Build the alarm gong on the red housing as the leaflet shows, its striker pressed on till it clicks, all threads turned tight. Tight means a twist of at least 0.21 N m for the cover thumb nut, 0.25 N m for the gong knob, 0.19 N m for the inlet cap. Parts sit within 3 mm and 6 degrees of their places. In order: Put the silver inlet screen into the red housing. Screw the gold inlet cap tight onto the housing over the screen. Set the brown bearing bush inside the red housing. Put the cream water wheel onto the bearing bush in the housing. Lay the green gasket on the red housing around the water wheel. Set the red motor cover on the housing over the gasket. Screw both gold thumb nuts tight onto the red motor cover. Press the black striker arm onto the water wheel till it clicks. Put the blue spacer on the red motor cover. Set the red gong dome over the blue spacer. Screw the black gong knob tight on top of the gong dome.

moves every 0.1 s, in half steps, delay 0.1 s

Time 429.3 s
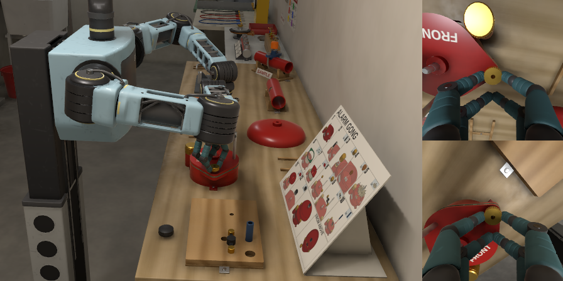C524 R503663569500600500428500430020t518482631i519519631m481506626r481494627e504598493 L511662612500600500489500599020t519519631i519482630m481494626r481506626e471587674

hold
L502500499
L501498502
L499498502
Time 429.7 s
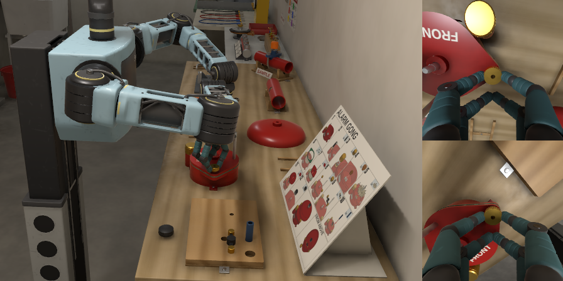C524 R503663569500600500428500430020t518482631i519519631m481506626r481494626e504598493 L511662612500600500489500599020t519519631i519482630m481494626r481506626e471587674

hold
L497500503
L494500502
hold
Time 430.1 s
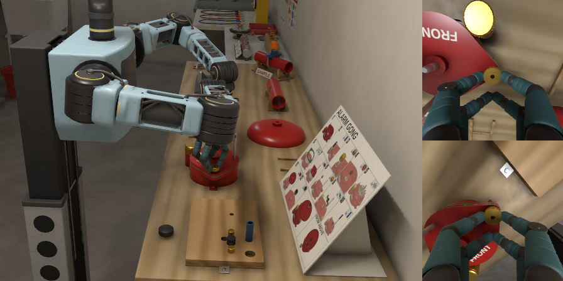C524 R503663569500600500428500430020t518482631i519519631m481506626r481494627e504598493 L511662612500600500488500599020t519518631i519481630m481494626r481506626e471587674

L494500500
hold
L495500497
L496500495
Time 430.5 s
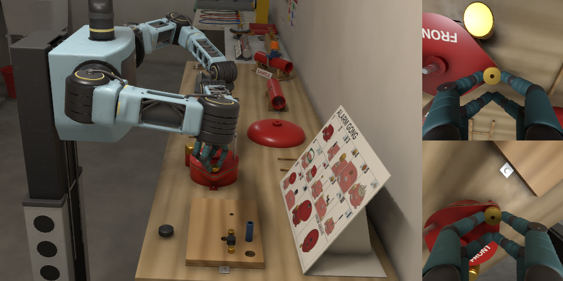C524 R503663569500600500428500430020t518482631i519519631m481506626r481494627e504598493 L511662612500600500488500599020t518518631i519481630m481494626r481506626e470587674

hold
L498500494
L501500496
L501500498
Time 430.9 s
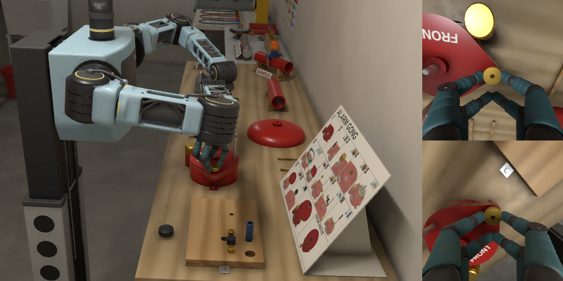C524 R503663569500600500428500430020t518482631i519519631m481506626r481494627e504598493 L511662612500600500489500599020t518518631i519481630m481494626r481506626e470587674

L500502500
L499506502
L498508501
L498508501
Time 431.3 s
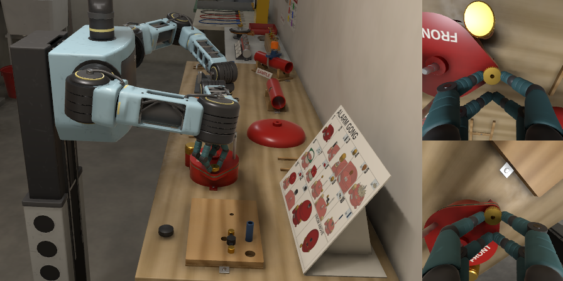C524 R503663569500600500428500430020t518482631i519519631m481506626r481494626e504598493 L511662612500600500489500599020t518518631i519481630m481494626r481506626e471588674

L498506501
hold
hold
hold
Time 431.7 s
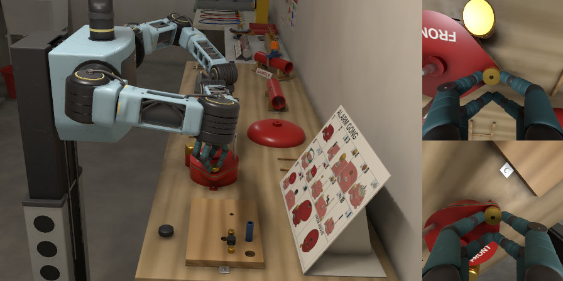C524 R503663569500600500428500430020t518482631i519519631m481506626r481494626e504598493 L511663612500600500488500599020t518516630i519480631m481494626r481506626e471588674

R505500503500548500500t500516494i500473487m500488494r500511494 L497500490500550500500t500486495i499528488m500511495r500490495
R513500509500596500500t500524489i500462477m500477486r500522486 L499500482500600500500t500478489i499539477m500521486r500479486
R519500509500636500500t500526487i500460474m500475483r500525483e498512509 L495500476500640500500t500476487i499541474m500524484r500476483e523494487
R523500506500650500500t500527486i500458473m500475482r500526482 L491500476502654499500t500474486i499542473m500525483r500475482e523492485
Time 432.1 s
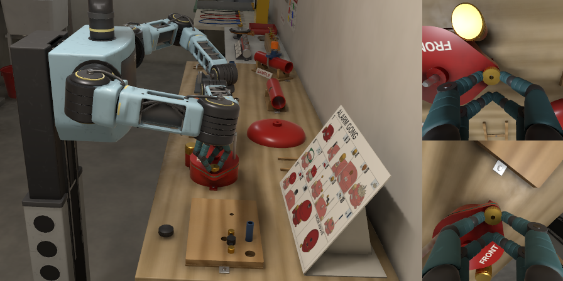C524 R504663570500600500411500454019t518483630i519519631m481505626r481495626e504598494 L511663611500600500518500598019t518516630i519480631m481495626r481505626e472588674

R525500499502656499500 L485498477502658499500t500475487i499542473r500475483e517490488
R524500495502656499500t500526487 L481498479500660500500i499542473e512494492
R522500489500656500500 L478498484500660500500e505498496
R519500486500656500500 L476500489500660500500e500498500
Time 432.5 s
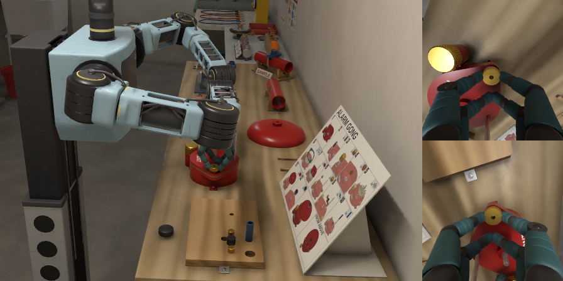C524 R508663570500600500407500537019t518483630i519519631m481505626r481495626e503600494 L509663607500600500587500549019t518516630i519480631m481495626r481505626e474587672

R515500481500656500500 L475500495500660500500e495498504
R512500478500658500500 L475498499500660500500e490496507
R507500475500658500500 L475498506500660500500e487496506
R501500475500658500500 L478500509500660500500e483496512
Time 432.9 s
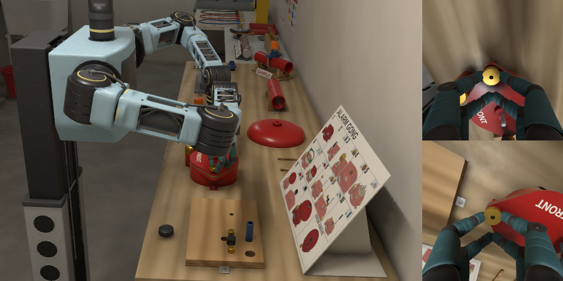C524 R511663567500600500468500595019t518483630i519518631m481505626r481495626e503603491 L506663607500600500593500464019t518516630i519480631m481495626r481505626e474586672

R494500475500656500500 L481500514500662500500e482496510
R491500476500656500500 L484500517500662500500
R485500479500656500500 L489498520500662500500
R482500482500658500500 L494500523500660500500
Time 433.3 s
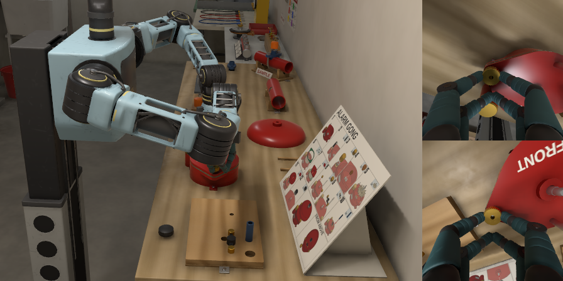C524 R510663563500600500552500586019t518483630i519518631m481505626r481495626e502606487 L502663609500600500531500405019t518515630i519480631m481495626r481505626e471586674

R477500486500658500500 L501500523500660500500
R474500491500658500500 L506500521500660500500e483496507
R474500495500656500500 L510500520500660500500e487494506
R473500502500656500500 L515500516500660500500e493492504
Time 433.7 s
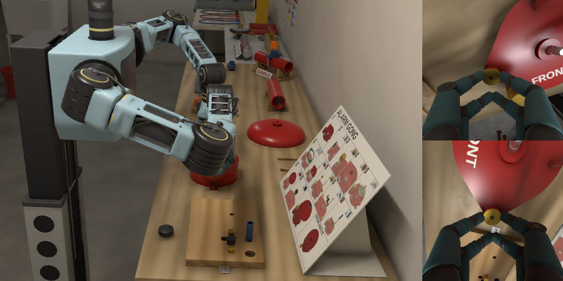C524 R507663561500600500599500516019t518482630i519517631m481505626r481495626e500611484 L503664613500600500446500416019t518516630i519480631m481495626r481505626e467586676

R475500508500656500500 L518500511500662500500e500496500
R476500511500658500500 L521498508500662500500e507492496
R480500517500658500500 L523500501500662500500
R483500520500650500500 L524500497500660500500
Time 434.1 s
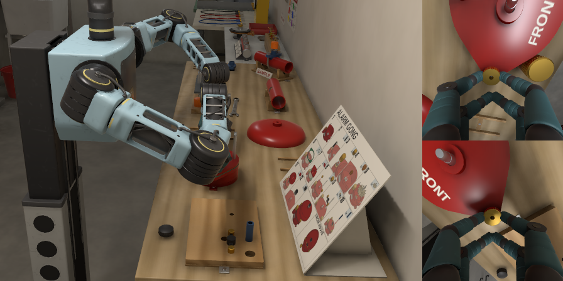C524 R503663562500600500576500435019t518482630i519518631m481505626r481495626e498617486 L506664616500600500401500489019t518516630i519480631m481495626r481505626e466585676

R490500516500608500500 L522500491500660500500
R494500508500562500500 L519500488502652499500t500475488i499543472
R497500503e501502504 L513500488502612499500
Li499542473e513492494
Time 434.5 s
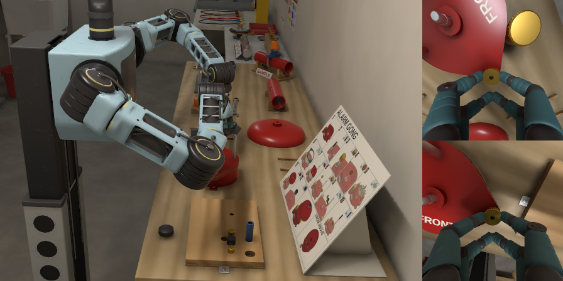C524 R502663564500600500528500404019t518482630i519518631m481505626r481495626e495622489 L510664615500600500427500569019t518516630i519480631m481495626r481505626e468585675

L501498496500526500500
Ri499460473 Li499542473
Ri499460473 Li499543472
Ri499460473 Li499542473
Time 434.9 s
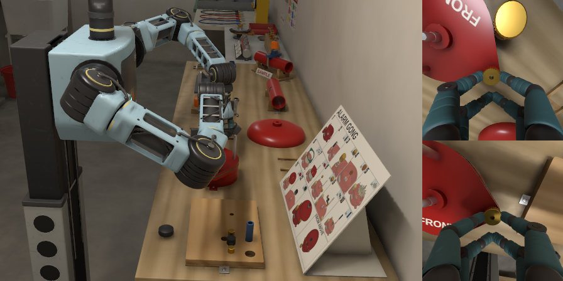C524 R502663564500600500526500403019t518482630i519518631m481505626r481495626e496621489 L510664614500600500441500581019t518516630i519481631m481495626r481505626e470584674

Ri499460473 Lt501475488i499542473
R498498499500500500500i499460473 Li499542473
Ri499460473 Li499542473
Ri499460473 Lt500475488i499543472
Ri498460473 L497500497i499542472
R498498499500500500500i498460473 Li499542473
Ri498460473 Li499542472
Rr500525482 Li500543472m500524483r500476483
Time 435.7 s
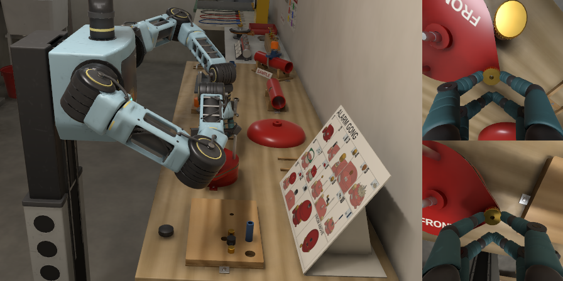C524 R502663564500600499525500403019t518482630i519518631m481505626r481495626e496621489 L510664614500600500441500581019t519516630i519481631m481495626r481505626e470584674

Rm500476482r500524482 Lm500523483
Rt501520492i500469484m500484489r500517489 Lt500482492i500532483m500516489r500484489
Rt500506498i500490497m500497497r500503497 Lt500494498i500510496m500503497r500497497
Rt500499500i500501500m500505500r500495500 Lt500501500i500499500m500496500r500505500
Rt500497500i500503500m500506501r500493501 Lt500503500i500497500m500493501r500507501
Rt500495500i500505499m500509501r500490501 Lt500505500i500495500m500490501r500509501
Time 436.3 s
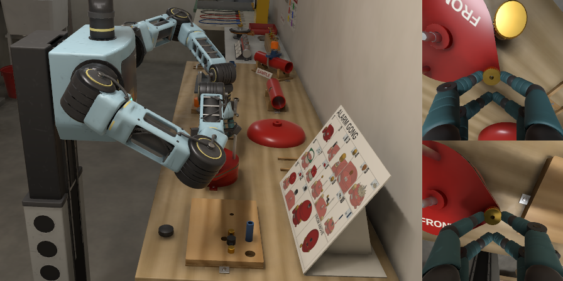C524 R502663564500600499525500403022t518481631i519519631m481507626r481493626e496621489 L510664614500600500441500581022t519517630i519479631m481493626r481507626e470584674

Rt500493500i500506499m500514503r500486503 Lt500508500i500493500m500486503r500514503
Rt500495500i500505500m500514503r500487503 Lt500505501i500495500m500487504r500513504
Rt500498500i500502500m500511503r500490503 Li500499500m500490503r500510503
R499500496502486499500m500506502r500494502 L498498499500488500500i500502500m500494502r500506502
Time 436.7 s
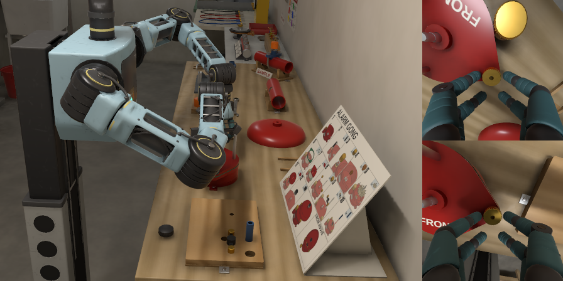C524 R502663564500600499525500403034t518475631i519525631m481519629r481480629e496621489 L510664614500600500441500581035t519524631i519473631m481480628r481520629e470584674

R503500491502442499500 L494498502500446500500
R508500485502396499500 L489496505500398500500m500498501r500502501
R513500481500362500500m500501501 L481498508500362500500m500499501
R518500482500346500500e516458478 L477498507500346500500e482506510
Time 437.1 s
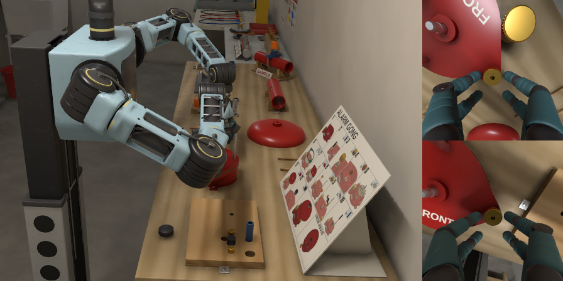C524 R502663563500600500548500412035t518474631i519526631m481525630r481475631e496620488 L510664615500600500424500565034t519525631i519475631m481475630r481525631e469584675

R521500485500340500500m500500501r500500501 L473498502500340500500m500501500r500499500e482504510
R522498489500340500500m500499500 L472498498500338500500m500501500r500499500e489504503
R524498495500340500500 L474498491500338500500e494504502
R523498501500340500500 L477500486500338500500e500504500
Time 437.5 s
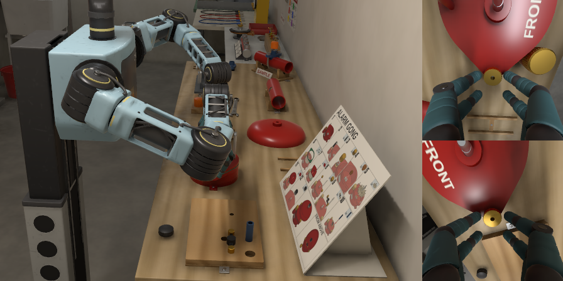C524 R506663561500600500598500479035t518474631i519526631m481526631r481474631e499613485 L506663615500600500401500485034t519525631i519475631m481475631r481525631e466585676

R523498508500338500500 L480500481500338500500e509502495
R521500513502338499500 L483500478500338500500
R515498516502338499500 L488498474500338500500
R510500520500340500500 L492498473500338500500
